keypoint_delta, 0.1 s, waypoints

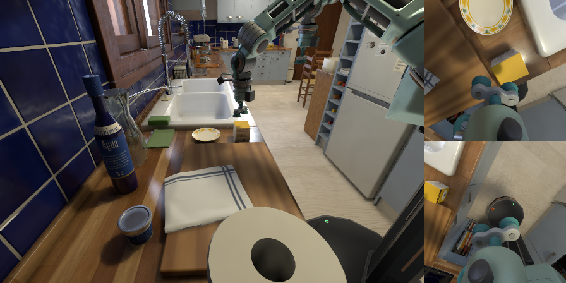R 362 123 840, 0 100 0, 69 0 72, 40. L 104 282 689, 1 100 0, 69 0 72, 40. Camera 410, -1 50 86, 100 2 0

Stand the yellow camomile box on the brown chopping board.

R500500500 L502521527499500502499499502
